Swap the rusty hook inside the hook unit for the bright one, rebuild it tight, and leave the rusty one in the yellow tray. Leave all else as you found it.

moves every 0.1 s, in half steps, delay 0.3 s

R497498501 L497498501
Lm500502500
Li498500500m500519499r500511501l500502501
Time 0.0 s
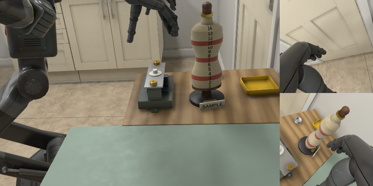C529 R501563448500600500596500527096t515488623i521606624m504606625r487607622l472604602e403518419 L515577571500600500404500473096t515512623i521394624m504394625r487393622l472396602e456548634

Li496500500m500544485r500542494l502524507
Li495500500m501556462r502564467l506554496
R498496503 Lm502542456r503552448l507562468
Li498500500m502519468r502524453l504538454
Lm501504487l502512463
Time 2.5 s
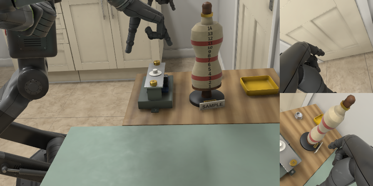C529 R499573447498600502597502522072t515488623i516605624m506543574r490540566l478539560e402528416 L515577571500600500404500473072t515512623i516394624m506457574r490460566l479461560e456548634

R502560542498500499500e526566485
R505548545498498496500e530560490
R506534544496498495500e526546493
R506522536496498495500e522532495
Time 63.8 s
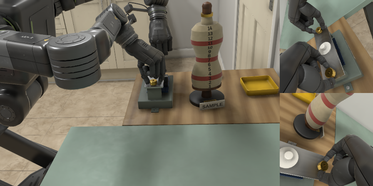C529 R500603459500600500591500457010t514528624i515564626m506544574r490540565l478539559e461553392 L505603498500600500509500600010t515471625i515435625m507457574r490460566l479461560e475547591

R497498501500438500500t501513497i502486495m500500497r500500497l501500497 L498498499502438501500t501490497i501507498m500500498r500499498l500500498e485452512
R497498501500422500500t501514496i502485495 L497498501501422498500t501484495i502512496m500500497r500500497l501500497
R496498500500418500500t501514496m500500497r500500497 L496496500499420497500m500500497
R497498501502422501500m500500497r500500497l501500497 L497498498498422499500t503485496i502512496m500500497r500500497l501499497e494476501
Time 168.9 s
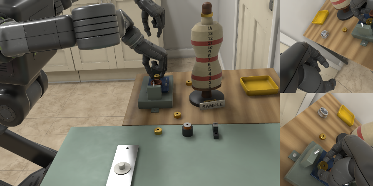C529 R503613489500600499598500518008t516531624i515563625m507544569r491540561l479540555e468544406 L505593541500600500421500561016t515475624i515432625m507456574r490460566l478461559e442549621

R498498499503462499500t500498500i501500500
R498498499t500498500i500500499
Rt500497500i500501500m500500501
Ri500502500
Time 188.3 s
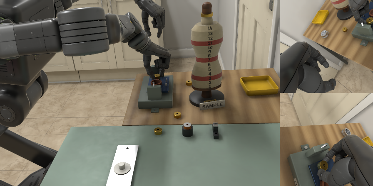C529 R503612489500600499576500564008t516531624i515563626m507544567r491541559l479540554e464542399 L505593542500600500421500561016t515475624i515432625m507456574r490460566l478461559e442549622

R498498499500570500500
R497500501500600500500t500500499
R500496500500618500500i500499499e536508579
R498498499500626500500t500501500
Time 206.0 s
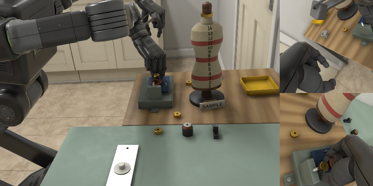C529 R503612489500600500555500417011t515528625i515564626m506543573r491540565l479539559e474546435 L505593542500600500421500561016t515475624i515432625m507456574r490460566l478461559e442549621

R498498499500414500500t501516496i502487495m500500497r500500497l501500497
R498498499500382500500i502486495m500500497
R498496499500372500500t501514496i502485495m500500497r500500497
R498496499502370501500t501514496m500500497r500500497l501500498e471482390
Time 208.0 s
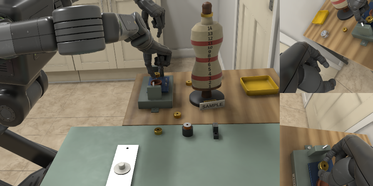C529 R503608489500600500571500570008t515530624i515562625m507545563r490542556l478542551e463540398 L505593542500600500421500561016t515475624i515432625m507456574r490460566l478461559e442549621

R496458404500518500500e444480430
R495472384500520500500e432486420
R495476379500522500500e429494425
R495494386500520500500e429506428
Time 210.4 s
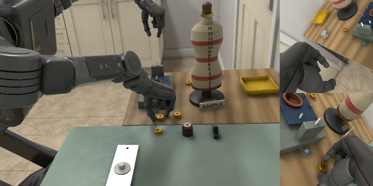C529 R503623441500600500588500547018t515524624i515570626m507544567r490541559l478540554e438549369 L505593541500600500421500561016t515475624i515432625m507456574r490460566l478461559e442549621

R497464501m500500502r500500502l500500502
R497474501m500500502
Rr500500502
Rm500500502r500500502l501500501
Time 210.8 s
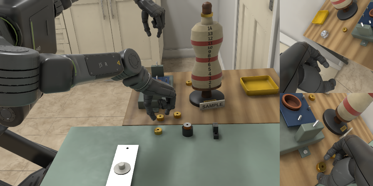C529 R503620441500600500588500547018t515524624i515570626m507544571r490540563l478540557e437547368 L505593541500600500421500561016t515475624i515432625m507456574r490460566l478461559e442549621

Rr500500502
Rm500500501
Rl500499501
hold
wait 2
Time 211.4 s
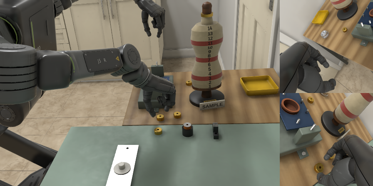C529 R502619441500600500588500547018t515524624i515570626m506543574r490540566l479539560e437547368 L505593541500600500421500561016t515475624i515432625m507456574r490460566l478461559e442549621

R499498502i500501500
Rt500493502i501509502m499501510
Rt500480502i502521502m498512533
R498498499t500470500i505529500m497541548
Rt501472497i504525497m498554539
Ri506516497m502546518
Rm503529503
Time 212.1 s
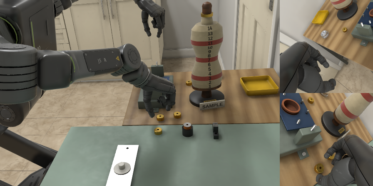C529 R503619441500600500588500547040t514511626i517585628m505547597r490540566l479539560e437547369 L505593541500600500421500561016t515475624i515432625m507456574r490460566l478461559e442549621

Rt500497499
hold
R497494501500502500500t500508501i501497500m500496499 Lt500503500i500497500
R496476507t500510502i500495501m500490500 Lt500509500i500491500
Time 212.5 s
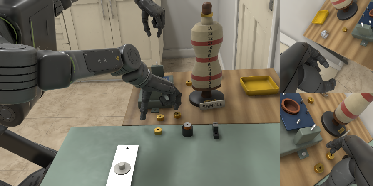C529 R503619441500600500588500547096t515489623i523604625m506603626r490540566l479539560e437547368 L505593541500600500421500561016t515475624i515432625m507456574r490460566l478461559e442549621

R496458518500508500500t500508501i500496500m500496500 Lt500511500i500489500
R491452544500520500500i500500499m500495500 Lt500509500i500491500
R488458568499532497500i501503498e550476538
R486464583499540497500i501504498
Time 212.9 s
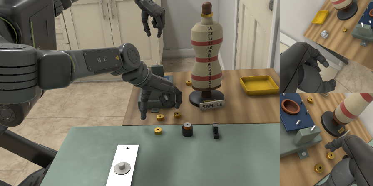C529 R502617442500600500589500546087t515496624i523597627m506599625r490540566l479539560e437546369 L505593541500600500421500561024t515480624i515426626m507456574r490460566l478461559e442549621

R487470586499540497500t500503500i500507498
R488478584501536498500t500508501i500505499m500497500r500500499l500500499
R494490578501532498500t499500500i500504498m500499500r500500501l501500500
R506498574500534500500t500497500m500501500e572496589
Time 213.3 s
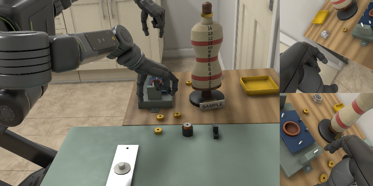C529 R500609454501600500596499527083t515498624i524595627m506596625r490540566l479539560e448542378 L505593541500600500421500561034t515486624i515420626m507456574r490460566l478461559e442549621

R517504572500536500500i500500499m500501500r500500501e568496596
R523506569501536498500t500498500i500499500e559498598
R522504559501530498500i500497500
R514502535501518498500
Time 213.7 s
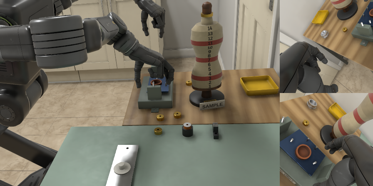C529 R500608469501600500600499505083t515499625i523599626m506596625r490540566l479539560e461541394 L505593541500600500421500561034t515487624i515420626m507456574r490460566l478461559e442549621

R504500512500508500500
hold
hold
hold
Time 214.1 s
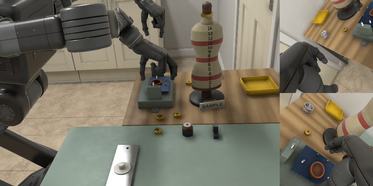C529 R504609479502600500599498488083t515498625i523596626m506596625r490540566l479539560e467542405 L505593542500600500421500561034t515487624i515420626m507456574r490460566l478461559e442549621

hold
hold
L498498499
hold
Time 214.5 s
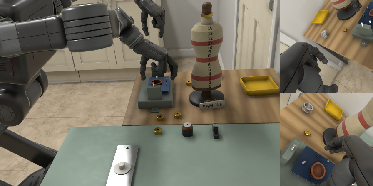C529 R504609479501600500599499487083t515498625i523596626m506596625r490540566l479539560e467542405 L505593542500600500421500561034t515487624i515420626m507456574r490460566l478461559e442549621

L497498501
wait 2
R498500499
R498514499
R497530498
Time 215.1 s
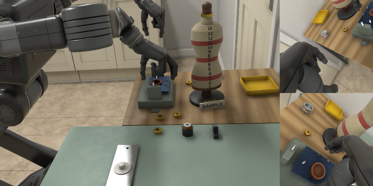C529 R504609479501600500599499488083t515498625i523596626m506596625r490540566l479539560e467542405 L505593542500600500421500561034t515487624i515420626m507456574r490460566l478461559e441549622

R497538498501502498500
R497534498
R498520499
hold
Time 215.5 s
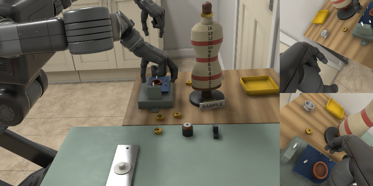C529 R504613479502600500599498487083t515498625i523596626m506596625r490540566l479539560e468545406 L505593542500600500421500561034t515487624i515420626m507456574r490460566l478461559e441549622

hold
Rt500502500i500498500m500497500
Rt500504500i500496500m500495500
Ri500496500m500495500
Rt500504500i500496500m500495500
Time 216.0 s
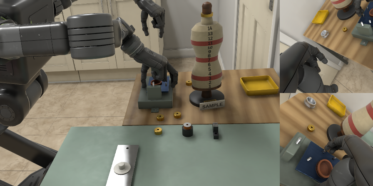C529 R504616479502600500599498487082t515498625i523595626m506595625r490540566l479539560e468547406 L505593542500600500421500561034t515487624i515420626m507456574r490460566l478461559e441549622

Rt500504500i500496500m500495500
Rt500504500i500496500m500495500
Rt500504500i500496500m501500500
Rt500504500i500496500m500501500
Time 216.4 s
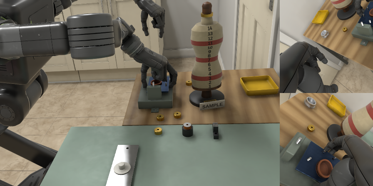C529 R504616479502600500599498487071t515503625i523589626m506589625r490540566l479539560e468547406 L505593542500600500421500561034t515487624i515420626m507456574r490460566l478461559e441549622

Rt500503500i500499500m500498500
Rt500512500i500495500m500493499r500500498l500501498
Rt501521499i500490500m500489499r500500497l500500497
Rt501524499i499488500m500488499
Rt501525498i499487499m499487498r500500497l500500497
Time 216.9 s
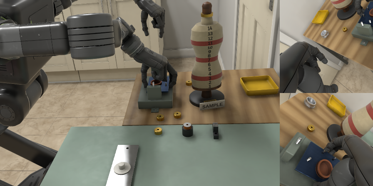C529 R504616479502600500599498487068t515504624i523588625m506588625r490540566l479539559e468547406 L505593542500600500421500561034t515487624i515420626m507456574r490460566l478461559e441549622

R498492499r500500497
R498486499498500499500l501501498
R498482499m500487498r500500497l501501498
R498476499
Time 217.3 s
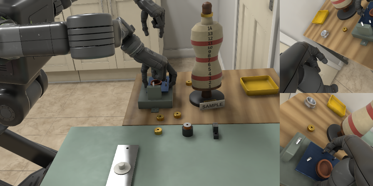C529 R504616479502600500599498487066t515506625i523587625m506587625r491540562l479539556e468547406 L505593542500600500421500561034t515487624i515420626m507456574r490460566l478461559e441549622

R497478498r499500497l500500498
R497480498
Rr500501498l500500498 L499498497
R498490499
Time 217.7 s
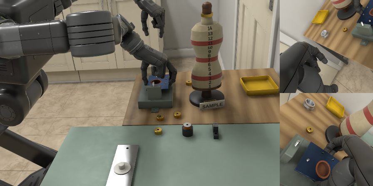C529 R504613479502600499599498487065t515506625i523586625m506587625r491540559l479540553e468545406 L505593542500600500421500561034t515487624i515420626m507456574r490460566l478461559e441549622

Re500492500
Rt502525498r499501499l500501499
hold
hold
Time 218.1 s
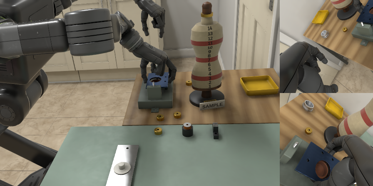C529 R504611479502600499599498487065t515506625i523586625m506586625r491541557l479540552e468544406 L505593542500600500421500561034t515487624i515420626m507456574r490460566l478461559e442549621

R497480498r500501499l500501500 L496496476
R498462496 L495498452501504498500
R498436485 L493498420501510498500
R498428466e474460465 L493498401500512500500e576482450
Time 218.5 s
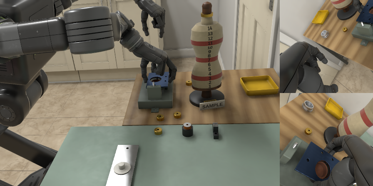C529 R504611479502600499599498487065t515506625i523586625m506586625r490542556l478541551e468543406 L505593541500600500420500561034t515487624i515420626m507456574r490460566l478461559e442549621

R496440434e461466438 L492500387500514500500e583480438
R494462404e445480414 L491502382500514500500e585480428
R492484384e435498401 L490514383500514500500e581494423
R493492383e425508401 L491522386500512500500e577498418
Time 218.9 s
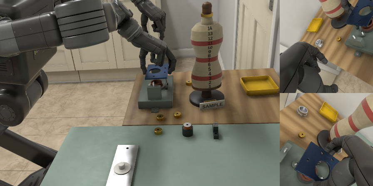C529 R504599473503600499599497487065t515506625i523586625m506586625r490542556l478542551e463537400 L504593524500600500425500566034t515487624i515420626m507456574r490460566l478461559e455546613

R493504383e421516407 L492534391500512500500e571508412
R493510385e417520413 L494536393498512499500e565510411
R492526384e415528421 L493542394498514499500
R493534390e417534432 L492538399498512499500
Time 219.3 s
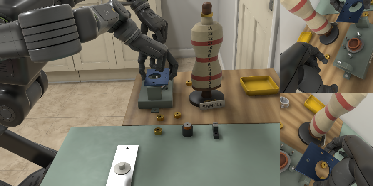C529 R503598452502600500599498487065t515506625i523586625m506586625r490542556l478542551e450537381 L503597503500600501431499572034t515487624i515420626m507456574r490460566l478461559e470545598

R492544391e418534442 L493530416500510500500
R494546393 L494522437500508500500
R494546393 L496512465
R493544394
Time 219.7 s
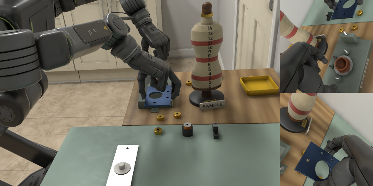C529 R502604430502600500599498487065t515506625i523586625m506586625r490542556l478542551e434543367 L502605483499600501437499578034t515487624i515420626m507456574r490460566l478461559e480548581

R494544395
R495542402500500500500 L500496504
R494540426
R496534450
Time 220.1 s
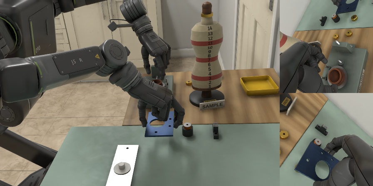C529 R501614410502600500599498487065t515506625i523586625m506586625r490542556l478542551e419549360 L502607479500600501439499579034t515487624i515420626m507456574r490460566l478461559e482549577

R498520477
Rt500525498r500501500
hold
hold
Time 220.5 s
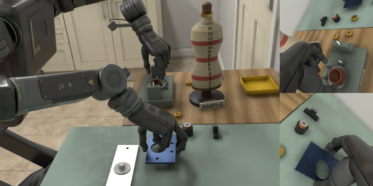C529 R501621398502600500599498487065t515506625i523586625m506586625r490542556l478542551e412552358 L502606479500600500439499579034t515487624i515420626m507456574r490460566l478461559e482549577

hold
hold
R500496504 L498498503
hold
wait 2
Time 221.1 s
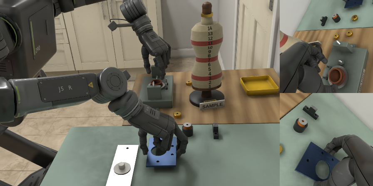C529 R501621398502600500599498487065t514506625i523586625m506586625r490543556l478542551e412552358 L502606479500600500439499579034t515487624i515420626m507456574r490460566l478461559e482549577

L502514501498500499500
L502530501
L502538501
L499532502t500496500i500503500
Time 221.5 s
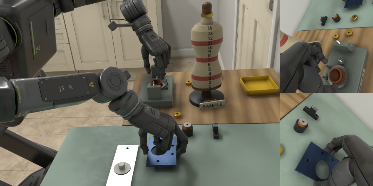C529 R501621398502600500599498487065t514506625i523586625m506586625r490543556l478542551e413552358 L502607479500600500439500579034t515487624i515420626m507456574r490460566l478461559e482549577

R499494502 L497520501t500494500i500505500
Lt500494500i500505500
Rt502525498 L499500502t500495500i500505500
Lt500496500i500505500
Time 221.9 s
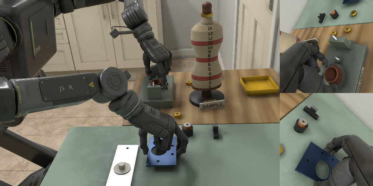C529 R501621399502600500599498487065t514506625i523586625m506586625r490543556l478542551e413552358 L503614479500600500438500579030t515484624i515422626m507456574r490460566l478461559e482554577

Lt500496500i500505500
Lt500501500i500505500
Li500505500
Lt500497499i500503499
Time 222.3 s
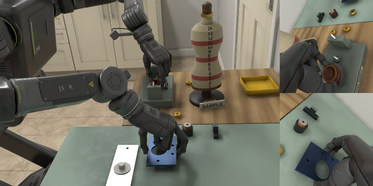C529 R501621398502600500599498487065t515506625i523586625m506586625r490543556l478542551e413552358 L503614479500600500439500579023t515480625i515428626m507456574r490460566l478461559e482554577

Lt501489498i501507498m500500498r500500499l500500499
Lt501483497i501511497m500500497r500500497l501500497
Lt501484497i502513497m500500497
L496490502m500500497r500500497
L497478501i502514497m500500497r500500497l501500498
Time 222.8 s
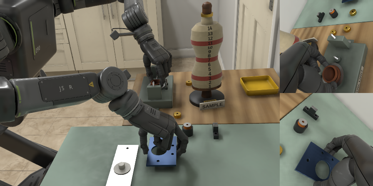C529 R501621398502600500599498487065t515506625i523586625m506586625r490543556l478542551e413552358 L503614479500600500438500579021t515479624i515430625m507456573r490460565l478461559e482554577

L506458506m500500497l501500498
L518442513500502500500m500500497r500500497l500500498
L540436527m500500497l500500498
L562438541500504500500m500500497r500499497l500500498
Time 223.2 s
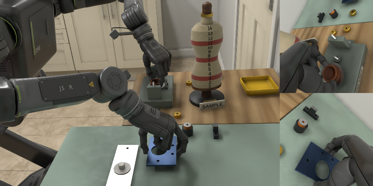C529 R501621398502600500599498487065t515506625i523586625m506586625r490543556l478542551e413552358 L502612479500600500439500579020t515478624i516431625m507456569r490460561l479461556e482552577

L582454553500504500500
L594474561500506500500m500500497r500499498l500499498e488494528
Re502494501 L596492565500506500500e492504521
L598496566498506499500e494510513
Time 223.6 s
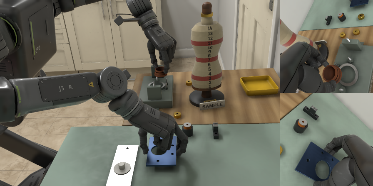C529 R501621398502600500599498487065t515506625i523586625m506586625r490543556l478542551e413552358 L511601484500600500440500580020t515478624i516431625m507456566r490459558l479461553e480547582

L595496564498506499500m500499499r499499499l500499499
L596496562499506497500
L583500556
L567500544501504498500r500498499l500499500
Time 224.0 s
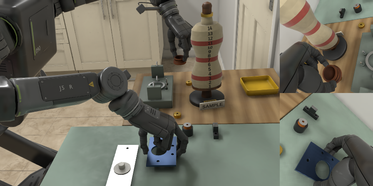C529 R501621398502600500599498487065t515506625i523586625m506586625r490543556l478542551e413551358 L529599496500600500443500582020t515478624i516431625m507456563r490459557l478460552e478549585

L541498528
L519496514
hold
hold
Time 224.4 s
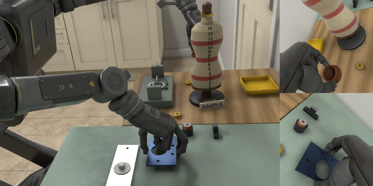C529 R501621398502600500599498487065t515506625i523586625m506586625r490543556l478542551e413551358 L545599505500600500445500584020t515478624i516431625m507455563r490457556l478458551e479552583

hold
L496498502
R498496503 L495498504 B501501498
R499496506500498500500 L490498508500498500500 B502502496
R499496506500496500500 L488498511 B504504493
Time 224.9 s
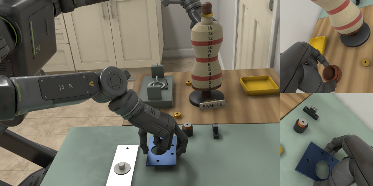C529 R501621398502600500599498487065t515506625i523586625m506586625r490543556l478542551e413551358 L546599506500600500446500584020t515478624i516431625m507455563r490457556l478458551e479552583

R500496507500496500500 L486498515500496500500 B505505491
R499496509500496500500 L483498516500496500500 B507507489
R500496512500494500500 L479498518500494500500 B508508488
R500496512500494500500 L476496520500494500500 B509508486
